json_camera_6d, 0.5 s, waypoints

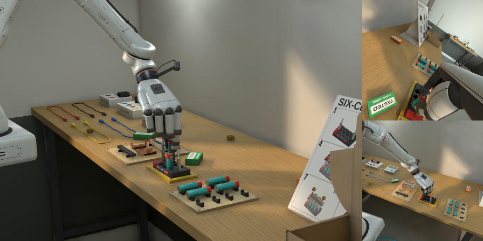R -30 68 1765, 9 96 26, 40 20 -89, 4, tips 22 49 177, 22 85 178, 9 62 96, -14 59 85, -31 57 77. Camera 567, -3 -97 -24
{"arm": {"position": [-0.030, 0.068, 1.765], "rotation": [0.912, -0.184, 0.366, 0.399, 0.202, -0.894], "gripper": 0.004, "thumb": [0.022, 0.049, 0.177], "index": [0.022, 0.085, 0.178], "middle": [0.009, 0.062, 0.096], "ring": [-0.014, 0.059, 0.085], "little": [-0.031, 0.057, 0.077]}}

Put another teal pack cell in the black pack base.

{"arm": {"position": [-0.028, 0.081, 1.770], "rotation": [0.915, -0.135, 0.380, 0.398, 0.137, -0.907], "gripper": 0.000, "thumb": [0.022, 0.053, 0.176], "index": [0.023, 0.080, 0.177], "middle": [0.009, 0.062, 0.096], "ring": [-0.014, 0.060, 0.084], "little": [-0.030, 0.058, 0.077]}}
